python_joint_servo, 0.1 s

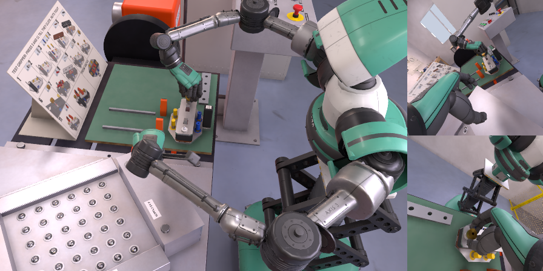R joints 104 44 -101 74 124 -106 -126, 487 -239 92, 0 0 -100, -93 36 0, 20, tips 15 25 125, 24 62 126, 6 58 126, -10 40 66, -22 39 60. L joints 99 47 -84 81 130 -68 -60, 560 117 178, 1 -21 -98, -4 98 -21, 67, tips 15 -6 125, 24 -88 126, 6 -88 125, -10 -40 66, -21 -39 59. Torso joints 201. Base. Camera 480 752 951, -4 -68 -73, -100 -2 7
right.servo_j([1.823, 0.760, -1.771, 1.298, 2.171, -1.842, -2.207])
right.gripper.move(0.020)
right.move_thumb(0.015, 0.025, 0.125)
right.move_index(0.024, 0.062, 0.126)
right.move_middle(0.006, 0.058, 0.126)
right.move_ring(-0.010, 0.040, 0.066)
right.move_little(-0.022, 0.039, 0.060)
left.servo_j([1.736, 0.828, -1.460, 1.416, 2.265, -1.179, -1.053])
left.gripper.move(0.067)
left.move_thumb(0.015, -0.006, 0.125)
left.move_index(0.024, -0.088, 0.126)
left.move_middle(0.006, -0.088, 0.125)
left.move_ring(-0.010, -0.040, 0.066)
left.move_little(-0.021, -0.039, 0.059)
torso.move(0.201)
base.move(0.000, 0.000, 0.000)

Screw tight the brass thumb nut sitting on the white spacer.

right.servo_j([1.814, 0.792, -1.757, 1.311, 2.196, -1.795, -2.111])
right.gripper.move(0.003)
right.move_thumb(0.015, 0.033, 0.123)
right.move_index(0.023, 0.056, 0.124)
right.move_middle(0.006, 0.056, 0.124)
right.move_ring(-0.010, 0.040, 0.065)
right.move_little(-0.021, 0.039, 0.059)
left.servo_j([1.736, 0.826, -1.460, 1.416, 2.265, -1.179, -1.052])
left.gripper.move(0.068)
left.move_ring(-0.010, -0.040, 0.065)
